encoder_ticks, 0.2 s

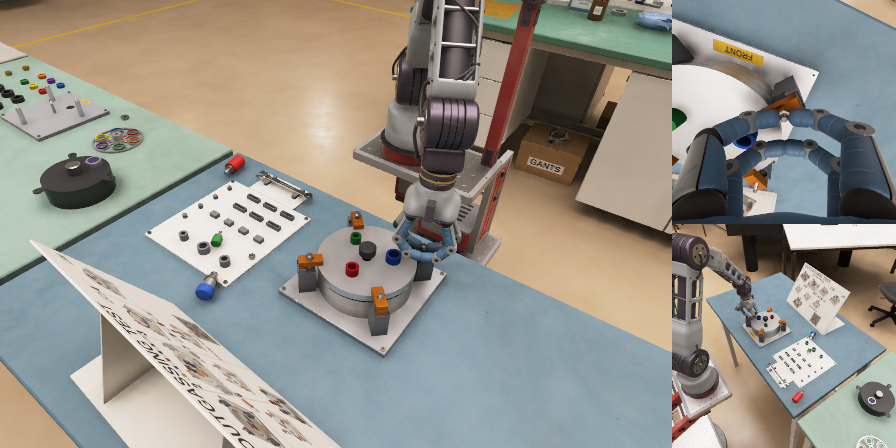R joints -32 20 121 -3 32 -76, 693 248 87, 12 4 -99, -35 94 0, 7, tips 19 -11 130, 18 12 131, -18 5 130, -18 -5 129. Torso joints 421. Base. Camera 1277 475 665, -62 -45 -64, -60 80 2
1689,2281,3422,2015,2408,1180,7,19,-11,130,18,12,131,-18,5,130,-18,-5,129,421,0,0,2048

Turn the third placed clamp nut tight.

1680,2285,3418,1949,2426,1523,0,18,8,116,18,-17,107,-18,-21,107,-18,21,107,421,0,0,2048
